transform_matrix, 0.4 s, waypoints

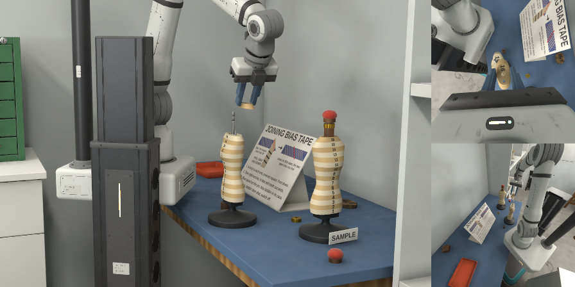R -105 -317 339, 45 26 -85, 51 -86 0, 30. Base. Camera -1707 -550 495, 97 19 -17, 19 -98 1
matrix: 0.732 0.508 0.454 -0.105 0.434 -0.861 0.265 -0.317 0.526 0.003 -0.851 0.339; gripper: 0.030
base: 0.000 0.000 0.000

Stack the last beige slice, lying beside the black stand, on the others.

matrix: 0.713 0.538 0.450 -0.081 0.458 -0.843 0.282 -0.280 0.531 0.005 -0.847 0.323; gripper: 0.001
